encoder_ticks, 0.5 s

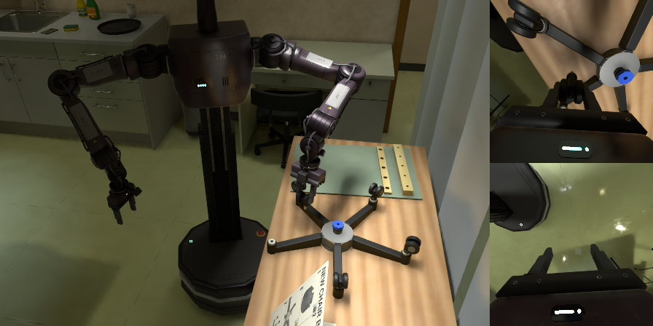R joints 68 79 -119 108 -42 -18 -128, 286 -381 2, 0 0 -100, 86 -50 0, 75. L joints 58 64 -72 104 -73 -15 79, 456 276 136, 11 -11 -99, 72 70 0, 41. Torso joints 828. Base. Camera 1616 -29 1127, -81 7 -58, 12 99 -4
2819,2948,696,3278,1574,1842,596,75,2710,2773,1231,3234,1212,1882,2947,41,828,0,0,2048

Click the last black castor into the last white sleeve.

2820,2951,697,3281,1573,1842,595,75,2852,2561,1098,3074,1209,1928,2785,1,827,0,0,2048
